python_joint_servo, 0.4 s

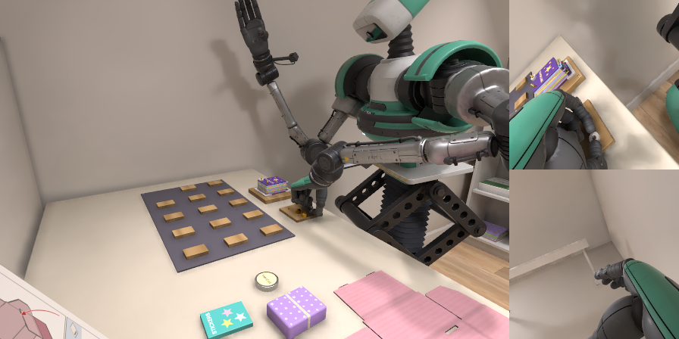R joints 36 -1 4 126 101 -30 -22, 450 -112 530, 27 88 39, 20 -45 87, 96, tips 15 -12 123, 21 106 124, 4 106 125, -13 107 122, -28 104 102. L joints 79 74 -98 133 82 -38 -25, 328 114 -1, 0 -3 -100, -20 98 -3, 2, tips 18 -34 105, 19 -59 107, 7 -43 71, -10 -40 63, -21 -39 57. Torso joints 219. Base. Camera 578 820 362, -13 -94 -31, -99 13 -1
right.servo_j([0.620, -0.024, 0.068, 2.193, 1.768, -0.527, -0.375])
right.gripper.move(0.096)
right.move_thumb(0.015, -0.012, 0.123)
right.move_index(0.021, 0.106, 0.124)
right.move_middle(0.004, 0.106, 0.125)
right.move_ring(-0.013, 0.107, 0.122)
right.move_little(-0.028, 0.104, 0.102)
left.servo_j([1.375, 1.284, -1.709, 2.327, 1.435, -0.663, -0.428])
left.gripper.move(0.002)
left.move_thumb(0.018, -0.034, 0.105)
left.move_index(0.019, -0.059, 0.107)
left.move_middle(0.007, -0.043, 0.071)
left.move_ring(-0.010, -0.040, 0.063)
left.move_little(-0.021, -0.039, 0.057)
torso.move(0.219)
base.move(0.000, 0.000, 0.000)

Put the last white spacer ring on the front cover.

left.servo_j([1.400, 1.302, -1.681, 2.354, 1.468, -0.698, -0.421])
left.gripper.move(0.000)
left.move_thumb(0.018, -0.036, 0.105)
left.move_index(0.019, -0.054, 0.106)
left.move_middle(0.007, -0.043, 0.067)
left.move_ring(-0.010, -0.041, 0.059)
left.move_little(-0.021, -0.039, 0.054)
